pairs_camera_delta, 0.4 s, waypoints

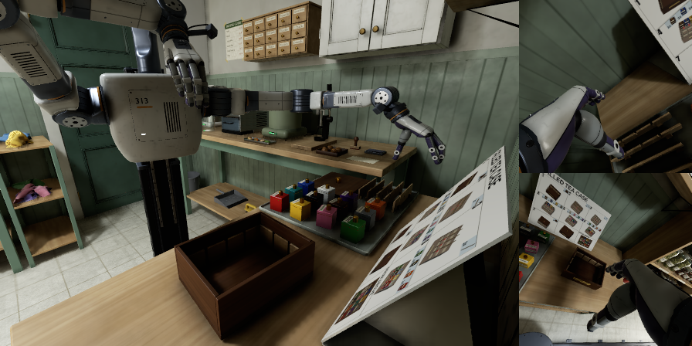R -152 -170 571, 2 95 32, 51 27 -82, 96, tips 15 -12 123, 21 106 124, 4 106 125, -13 107 122, -28 104 102. L 500 -47 774, 12 95 30, -69 -14 71, 96, tips 15 12 123, 21 -106 124, 4 -106 125, -13 -107 122, -28 -104 102. Base. Camera 376, -1 -95 -32

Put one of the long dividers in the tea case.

R: position x=+0 y=+0 z=+0 | L: position x=-9 y=+10 z=+12 rotation rx=+1.2 ry=-3.2 rz=+5.0 thumb thumb_x=+0 thumb_y=+0 thumb_z=+0 index index_x=+0 index_y=+0 index_z=+0 middle middle_x=+0 middle_y=+0 middle_z=+0 | base forward=+0 left=+0 turn_left=+0.0
